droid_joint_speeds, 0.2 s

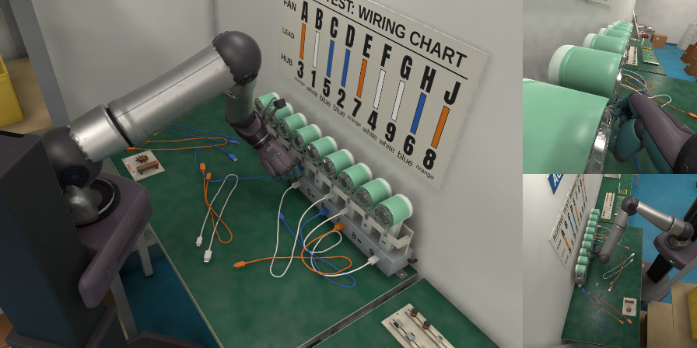R joints 48 70 35 89 82 -72 8, 492 -348 71, 34 -37 -87, -74 -67 0, 0, tips 18 38 106, 19 50 108, 7 45 63, -10 43 56, -22 42 51. Torso joints 780. Base. Camera -459 -472 901, 73 17 -66, 24 -97 1

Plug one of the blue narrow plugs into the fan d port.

[0.00, 0.00, 0.00, 0.00, 0.00, 0.00, 0.00, 1.00, -0.015, -0.102, 0.056, -0.026, 0.122, 0.058, 0.000, -0.004, 0.032, 0.000, -0.012, 0.031, 0.003, -0.008, 0.027, 0.000, 0.001, -0.001, 0.00]
